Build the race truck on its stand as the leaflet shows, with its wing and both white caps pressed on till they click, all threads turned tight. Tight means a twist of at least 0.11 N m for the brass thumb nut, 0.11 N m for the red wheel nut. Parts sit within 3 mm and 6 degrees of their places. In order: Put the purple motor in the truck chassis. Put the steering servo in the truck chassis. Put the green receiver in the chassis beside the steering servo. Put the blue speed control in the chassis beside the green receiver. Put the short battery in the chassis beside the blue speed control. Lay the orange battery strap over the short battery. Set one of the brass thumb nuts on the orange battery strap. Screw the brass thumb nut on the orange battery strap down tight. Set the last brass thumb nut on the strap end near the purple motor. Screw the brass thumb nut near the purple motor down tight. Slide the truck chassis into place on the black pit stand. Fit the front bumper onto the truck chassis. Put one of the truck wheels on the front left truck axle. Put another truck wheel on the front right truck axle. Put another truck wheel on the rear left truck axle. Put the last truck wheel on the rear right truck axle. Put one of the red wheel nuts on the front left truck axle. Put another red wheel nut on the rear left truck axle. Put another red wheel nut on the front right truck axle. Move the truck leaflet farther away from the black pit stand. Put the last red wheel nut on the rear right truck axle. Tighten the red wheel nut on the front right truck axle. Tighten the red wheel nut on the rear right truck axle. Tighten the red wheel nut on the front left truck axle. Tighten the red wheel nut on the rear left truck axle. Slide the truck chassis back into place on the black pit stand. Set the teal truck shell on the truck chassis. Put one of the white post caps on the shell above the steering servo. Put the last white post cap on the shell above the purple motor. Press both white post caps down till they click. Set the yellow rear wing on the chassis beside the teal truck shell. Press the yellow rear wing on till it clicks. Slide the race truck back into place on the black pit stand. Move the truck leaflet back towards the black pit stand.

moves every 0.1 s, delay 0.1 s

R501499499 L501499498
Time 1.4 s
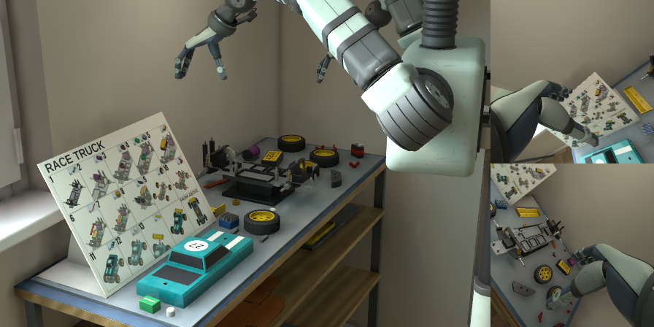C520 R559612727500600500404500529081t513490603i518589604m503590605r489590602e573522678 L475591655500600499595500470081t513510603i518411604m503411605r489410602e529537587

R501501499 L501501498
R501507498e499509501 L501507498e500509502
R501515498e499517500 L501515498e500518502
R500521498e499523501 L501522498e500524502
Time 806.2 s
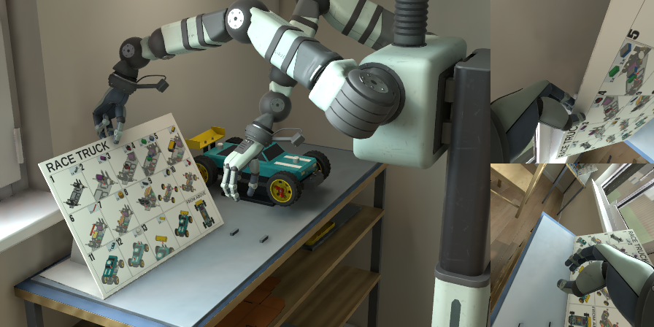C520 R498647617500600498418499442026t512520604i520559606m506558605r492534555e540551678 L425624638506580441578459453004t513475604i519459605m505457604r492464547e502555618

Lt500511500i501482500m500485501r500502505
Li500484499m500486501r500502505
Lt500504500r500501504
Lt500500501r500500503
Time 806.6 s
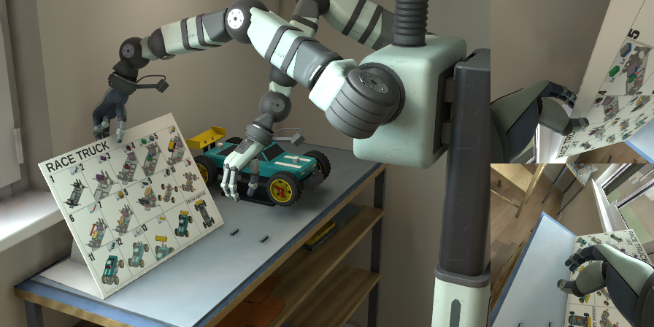C520 R497647617500600498418499442026t512520604i520559606m506558605r492534555e540551679 L425624638506580441578459453031t512485604i520442605m505442605r492466553e502555618

Lt500498500
Lt500497500
Lt500497500r500500501
hold
L501497501
L501494502
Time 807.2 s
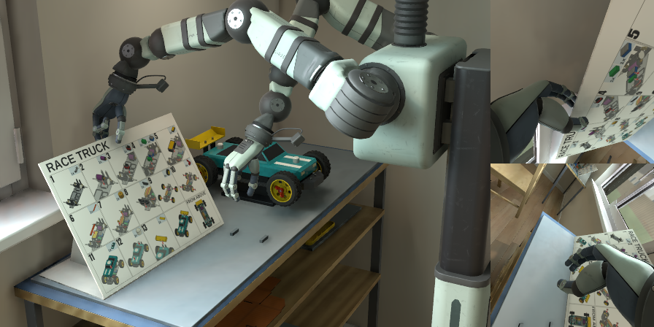C520 R497647617500600498418499442026t512520604i520559606m506558605r492534555e540551679 L425624638506580441578459453030t513482605i520440605m505440605r492466556e502555618

L499489505
L498483508
L496479511
L494476512
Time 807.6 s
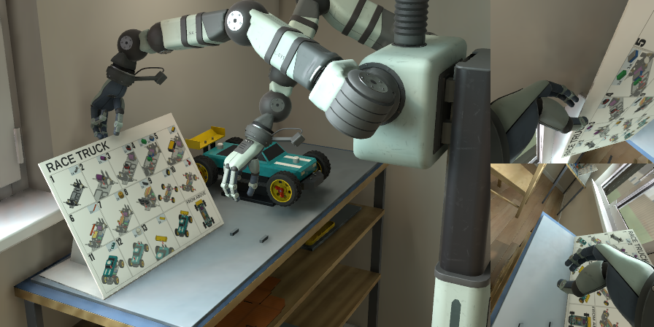C520 R497647617500600498418499442026t512520604i520559606m506558605r492534555e540551679 L423618641506580441578459453030t513482605i520440605m505440605r492466556e502557619

L496481509
L499489504
hold
L503499499
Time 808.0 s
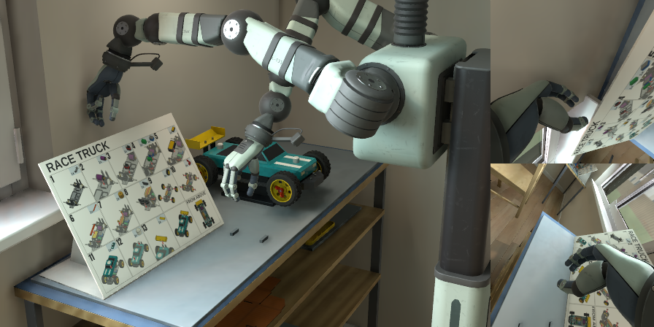C520 R497647617500600498418499442026t512520604i520559606m506558605r492534555e540551678 L421613644506580441578459453030t513482605i520440605m505440605r492466556e500561620

hold
hold
Rt500497500i500504500m500504500 L510494492503500500500t500503500i500496500m500496500
Rt500493500i500507500m500507500 L519489483506500500500t500507500i500493500m500493500
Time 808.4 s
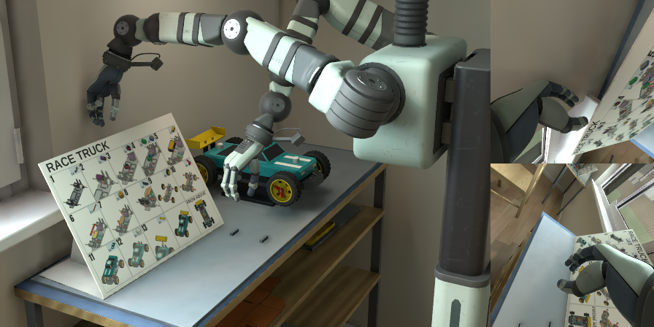C520 R497647617500600498418499442026t512520604i520559606m506558605r492534555e540551678 L421613644506580441578459453030t513482605i520440605m505439605r492466556e500561620

Rt500490500i500510500m500510500 L529484476510500501500t500510500i500490500m500490500e518442471
Rt500489500i500511500m500511500 L534485473512501501500t500511500i500489500m500490500e517444459
Rt500489500i500511500m500511500 L537487470514501501500t500512500i500489500m500489500
Rt500489500i500511500m500511500 L537492468516501501500t500512500i500489500m500489500
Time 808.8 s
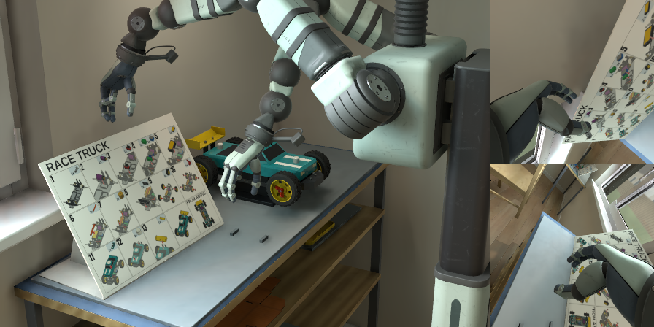C520 R498647617500600498418499442053t512507604i520573606m506572605r492534555e540551678 L435607633504590456579470446057t512495605i520425605m505426605r492466556e510533603

Rt501488500i500510500m500511500 L536498469517501501500t500511500i500490500m500489500
Rt501488500i499509500m499511500 L536503471518501501500t500511499i500492500m500489500
Rt500490499i500509499m499510500 L535511472517501500500t500508498i500493499m500492500
Rt500494499 L534518472516501500500
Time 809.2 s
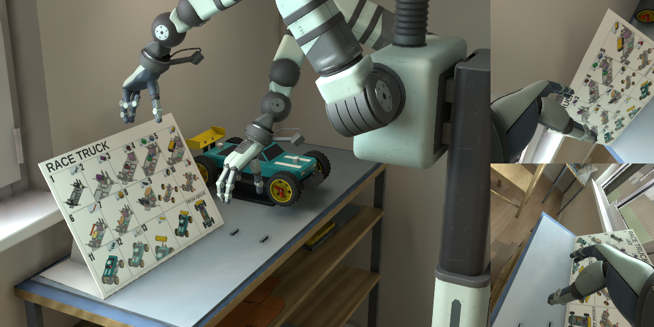C520 R497647617500600498418499442081t513492604i520586605m505586606r492534555e540551679 L449608621501598480578486439081t512509604i520413605m505412605r492466556e516521577

Ri500503499 L531527475513501500500m500498500
L527536479510501501500
L522541484507501501500e485511483
L520544486505501500500
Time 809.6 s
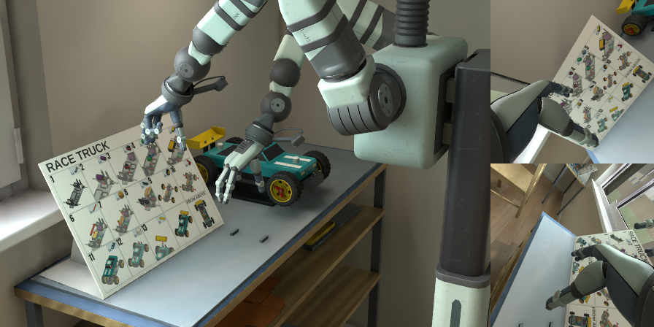C520 R497647616500600499418499442081t513489603i520589604m505589605r492534555e540551679 L459620613500600495577496436081t512511603i520411604m505410605r492466556e516522564

L516540489503500500500
L513533491502500500500
L509520494
hold
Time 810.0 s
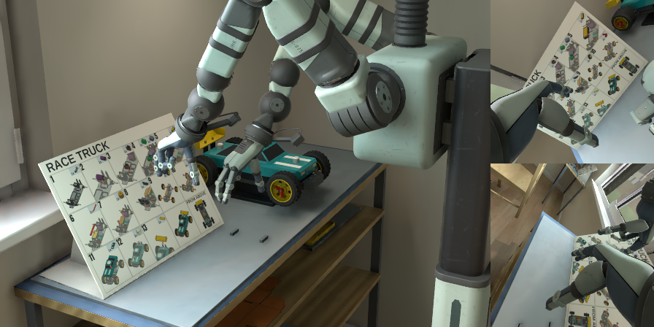C520 R497647617500600498418499442081t513489603i520589604m505589605r492534555e540551679 L465636609500600499577499436081t512511603i520411604m505410605r492466556e507529560

hold
hold
hold
hold
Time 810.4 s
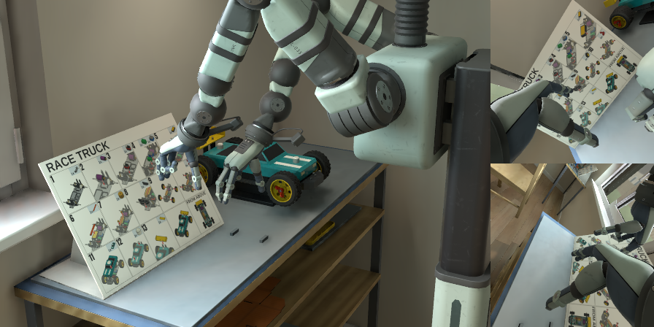C520 R497647617500600498418499442081t513489603i520589604m505589605r492534555e540551679 L465636609500600499577499436081t512511603i520411604m505410605r492466556e506529560

hold
R501500500 L500500499
hold
R501499501 L501499500
hold
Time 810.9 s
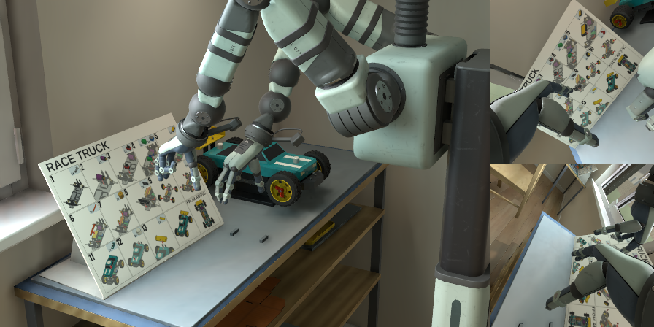C520 R497648617500600499418499442081t513489603i520589604m505589605r492534555e540551679 L465636609500600499577499436081t512511603i520411604m505410605r492466556e506529560

hold
hold
hold
hold
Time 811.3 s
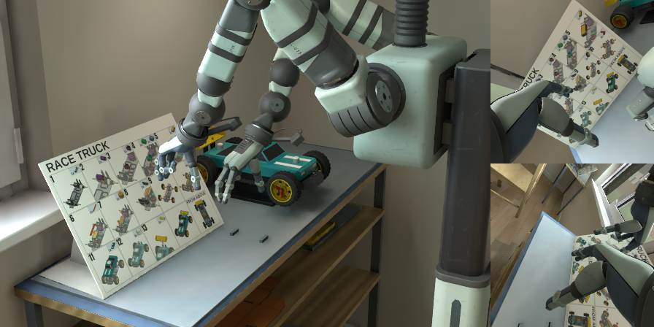C520 R497647617500600498418499442081t513489603i520589604m505589605r492534555e540551679 L465636609500600499577499436081t512511603i520411604m505410605r492466556e506529560

hold
hold
hold
hold
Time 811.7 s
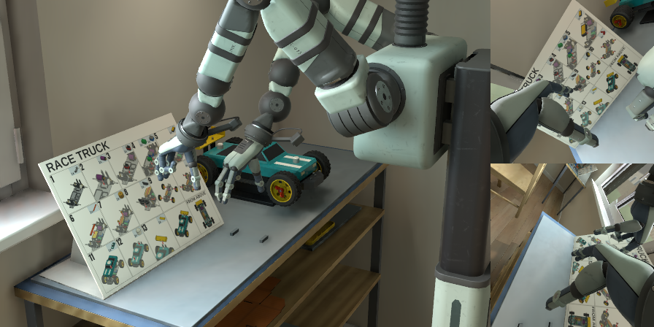C520 R497647617500600498418499442081t513489603i520589604m505589605r492534555e540551679 L465636609500600499577499436081t512511603i520411604m505410605r492466556e506529560

done
